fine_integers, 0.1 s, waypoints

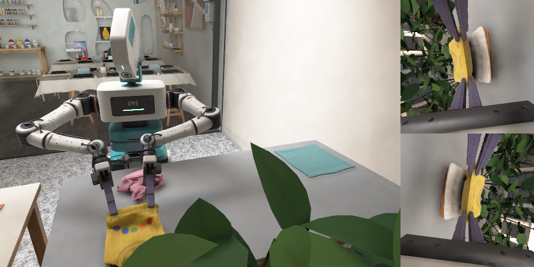R 638 -82 882, 80 21 -57, 57 6 82, 8. L 625 45 881, 82 -3 -57, -57 -6 -82, 7. Base. Camera 1415 45 1478, -90 20 -38, 22 98 0
63844,-8230,88161,15383,18260,10273,788,62474,4528,88142,-16961,16219,-9198,695,0,0,0

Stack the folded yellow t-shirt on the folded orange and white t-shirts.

63593,-8280,87346,15498,18368,10174,775,62232,4563,87237,-17062,16309,-9089,478,-12,-1,-2
